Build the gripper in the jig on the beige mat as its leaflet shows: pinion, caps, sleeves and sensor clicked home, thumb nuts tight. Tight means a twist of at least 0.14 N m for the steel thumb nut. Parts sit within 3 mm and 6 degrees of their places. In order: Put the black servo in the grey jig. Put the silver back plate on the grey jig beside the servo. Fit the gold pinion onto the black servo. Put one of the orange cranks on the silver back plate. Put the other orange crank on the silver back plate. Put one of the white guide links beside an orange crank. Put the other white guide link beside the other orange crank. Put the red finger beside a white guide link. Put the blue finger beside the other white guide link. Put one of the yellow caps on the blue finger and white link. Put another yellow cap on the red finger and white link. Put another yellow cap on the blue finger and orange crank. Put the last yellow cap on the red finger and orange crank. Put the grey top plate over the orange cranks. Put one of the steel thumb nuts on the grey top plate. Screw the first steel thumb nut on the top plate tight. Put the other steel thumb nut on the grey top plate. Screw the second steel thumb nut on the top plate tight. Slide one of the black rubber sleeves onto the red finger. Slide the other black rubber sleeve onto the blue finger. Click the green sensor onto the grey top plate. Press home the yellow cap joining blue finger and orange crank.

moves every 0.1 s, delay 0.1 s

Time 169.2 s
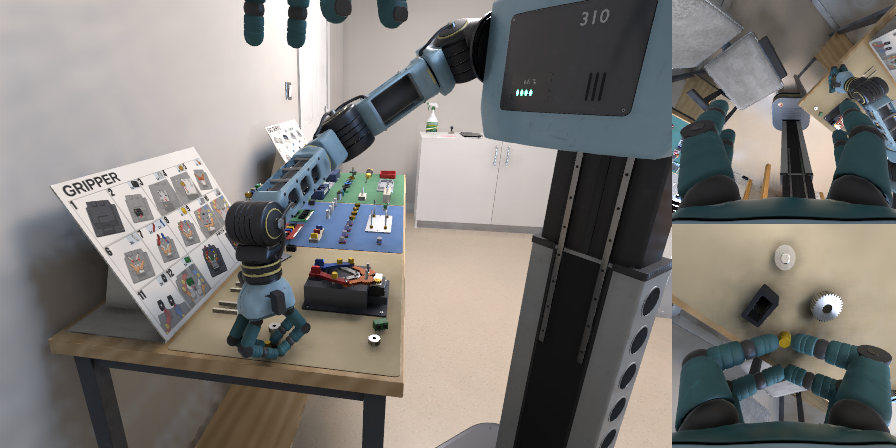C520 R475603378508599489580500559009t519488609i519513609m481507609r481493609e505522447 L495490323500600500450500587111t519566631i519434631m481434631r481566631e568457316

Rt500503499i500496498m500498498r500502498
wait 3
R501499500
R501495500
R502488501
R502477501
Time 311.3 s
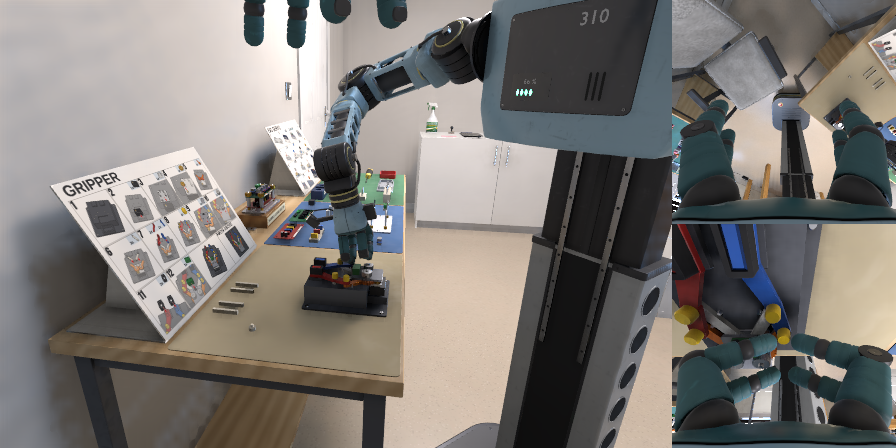C520 R514588433527596495517500599013t519485609i519515609m481513607r481488607e516501503 L495490323500600500450500587111t519566631i519434631m481434631r481566631e568457316

Rm500503501r500497501
Rt500499500
Rr500498501
Rm500501501r500499501
Rr500499501
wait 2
R502495500
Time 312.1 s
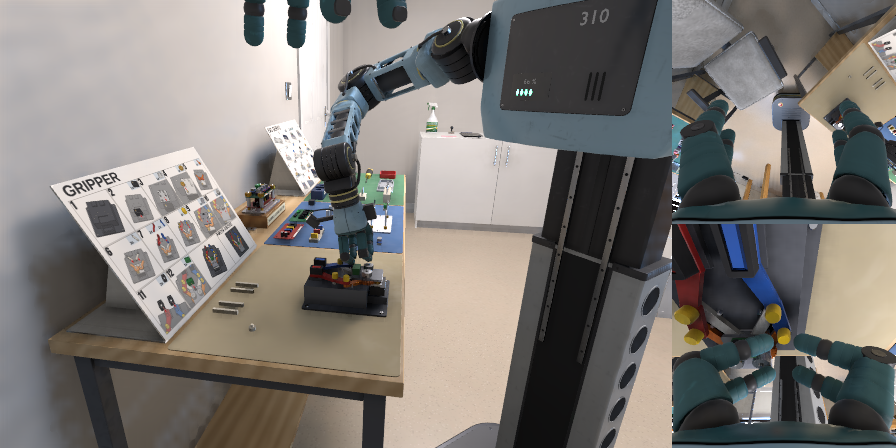C520 R514588433527596495517500599017t519483609i519516609m481516609r481484609e516501503 L495490323500600500450500587111t519566631i519434631m481434631r481566631e568457316

R502490500t500494500i500506500m500506500r500494500
R501480500t500484506i500517507m500517507r500484507
R501472500t500480511i500521511m500521511r500479511
R501461500
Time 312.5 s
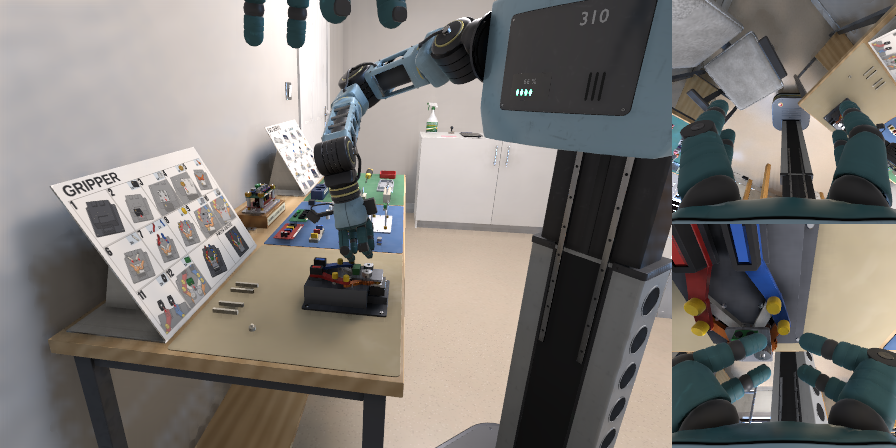C520 R514584433527596495517500599035t519474612i519525612m481525612r481475612e517500504 L495490323500600500450500587111t519566631i519434631m481434631r481566631e568457316

R502455500
R502455500
R502460500
R501470499
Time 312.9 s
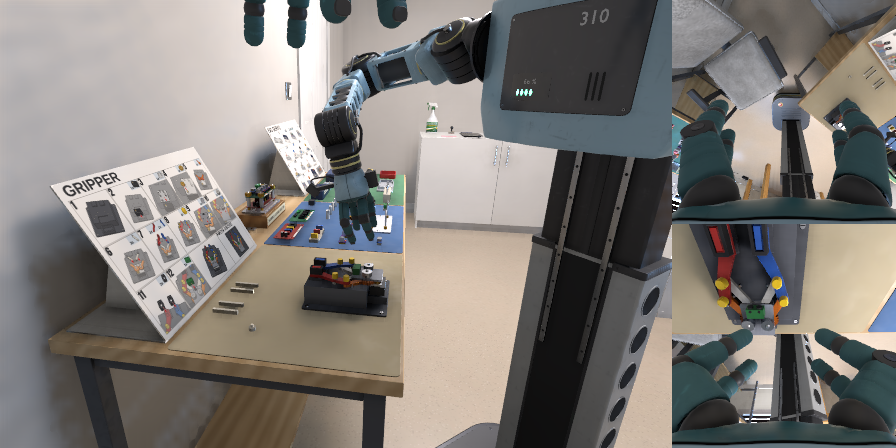C520 R514570433526596495517500599059t519462620i519537620m481538620r481462620e518494506 L495490323500600500450500587111t519566631i519434631m481434631r481566631e568457316

R501480499
R501489499
R501495500
hold
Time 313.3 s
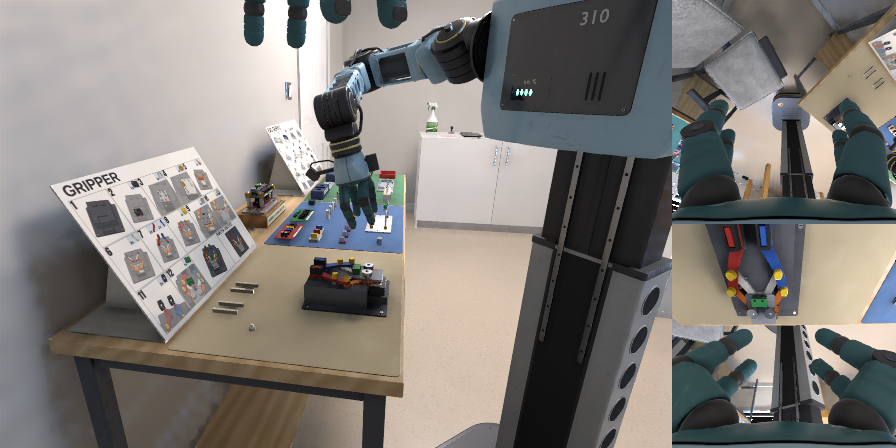C520 R514563433527596495517500599059t519462620i519538620m481538620r481462620e519491508 L495490323500600500450500587111t519566631i519434631m481434631r481566631e568457316

hold
hold
hold
hold
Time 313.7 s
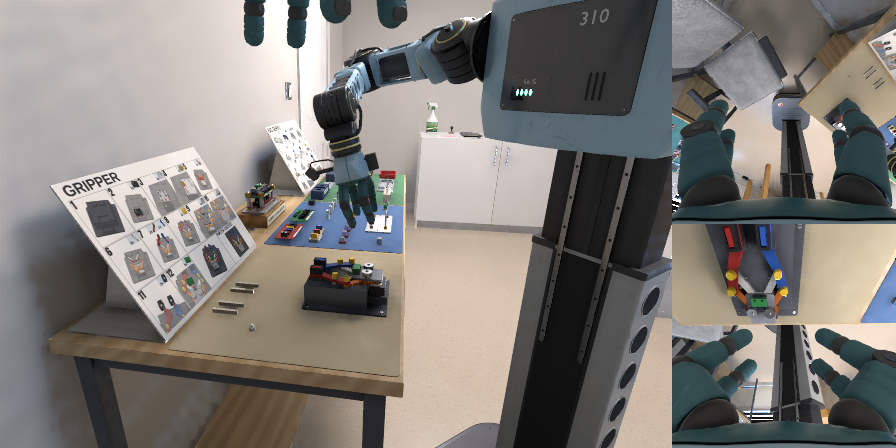C520 R514563433527596495517500599059t519462620i519538620m481538620r481462620e519491508 L495490323500600500450500587111t519566631i519434631m481434631r481566631e568457316

hold
hold
hold
hold
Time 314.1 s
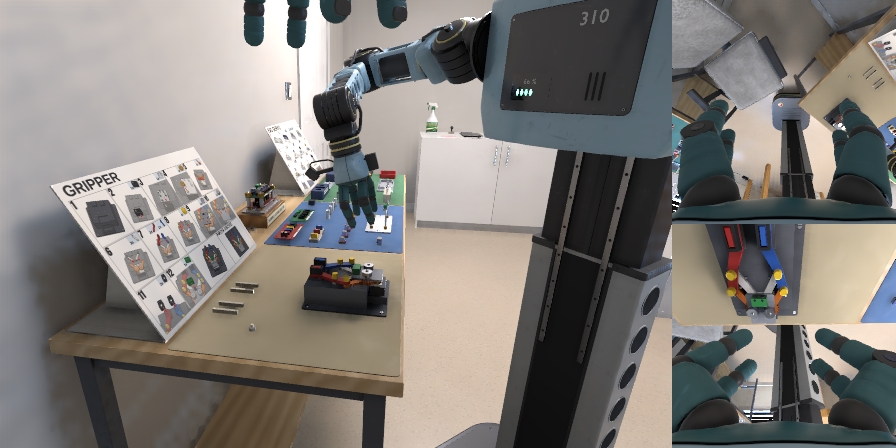C520 R514563433527596495517500599059t519462620i519538620m481538620r481462620e519491508 L495490323500600500450500587111t519566631i519434631m481434631r481566631e568457316

done
